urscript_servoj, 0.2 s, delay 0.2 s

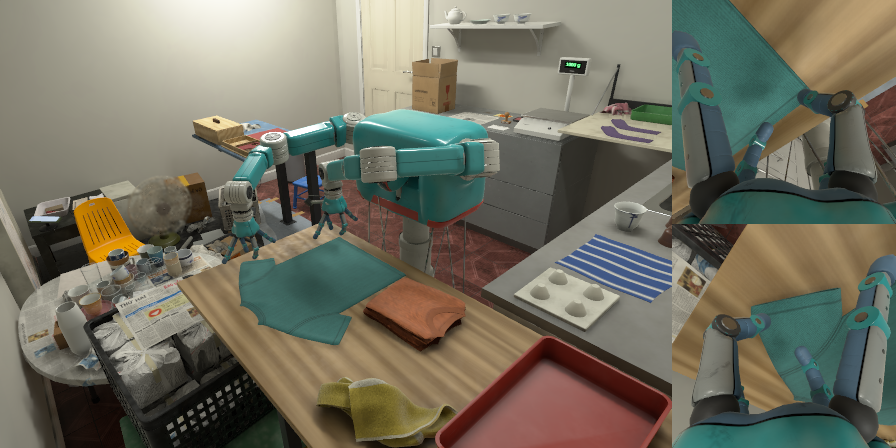R joints 83 35 -80 60 93 -82 -49, 581 -189 53, -1 -1 -100, 0 100 -1, 39, tips 0 -27 123, 90 0 114, 0 26 123, -90 0 114. L joints 104 5 -91 92 -82 70 16, 291 -105 55, 0 0 -100, 1 -100 0, 40, tips 0 27 124, 90 0 114, 0 -26 123, -90 0 114. Torso joints 471. Base. Camera 1068 944 760, -53 -71 -46, -78 62 -7
servoj([1.4502, 0.6124, -1.4026, 1.0502, 1.6176, -1.4255, -0.8550]) # right
rq_move(175) # right
set_thumb([0.000, -0.027, 0.123]) # right
set_index([0.090, 0.000, 0.114]) # right
set_middle([0.000, 0.026, 0.123]) # right
set_ring([-0.090, 0.000, 0.114]) # right
servoj([1.8146, 0.0810, -1.5862, 1.6107, -1.4330, 1.2133, 0.2812]) # left
rq_move(174) # left
set_thumb([0.000, 0.027, 0.124]) # left
set_index([0.090, 0.000, 0.114]) # left
set_middle([0.000, -0.026, 0.123]) # left
set_ring([-0.090, 0.000, 0.114]) # left
set_torso([0.471])
set_base([0.000, 0.000, 0.0000])

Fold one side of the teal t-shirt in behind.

servoj([1.4287, 0.5888, -1.4052, 1.0062, 1.6053, -1.4068, -0.8801]) # right
set_thumb([0.000, -0.026, 0.123]) # right
set_index([0.094, 0.000, 0.110]) # right
set_ring([-0.094, 0.000, 0.110]) # right
servoj([1.7928, 0.0624, -1.6109, 1.5965, -1.4550, 1.1938, 0.2837]) # left
set_index([0.094, 0.000, 0.110]) # left
set_middle([0.000, -0.027, 0.123]) # left
set_ring([-0.094, 0.000, 0.110]) # left
set_base([0.000, 0.000, -0.0001])
